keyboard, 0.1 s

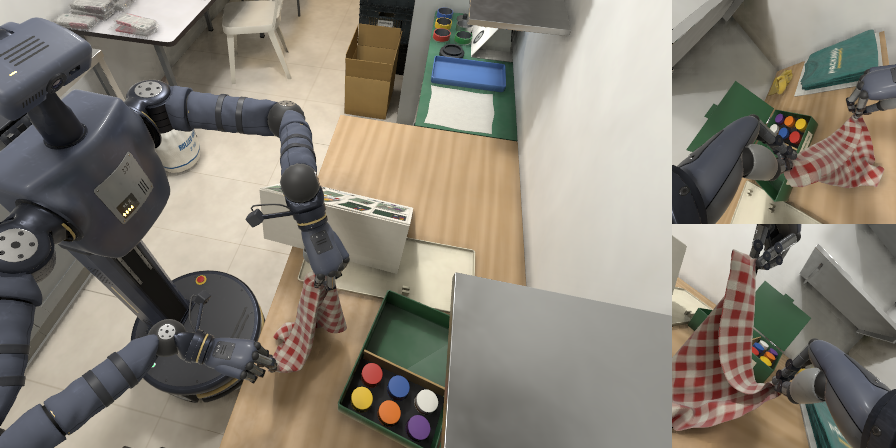R -144 859 249, 56 82 -11, 80 -58 -16, 0, tips 15 41 125, 24 45 124, 7 49 126, -11 43 56, -22 42 51. L -31 727 382, 2 100 -3, -45 3 89, 0, tips 12 -39 125, 26 -46 124, 7 -52 126, -10 -43 56, -22 -42 51. Base. Camera 1002, 0 81 59, 100 0 0

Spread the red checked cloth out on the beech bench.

R> d7 r20 s8 L> d8 r5 w7 q1
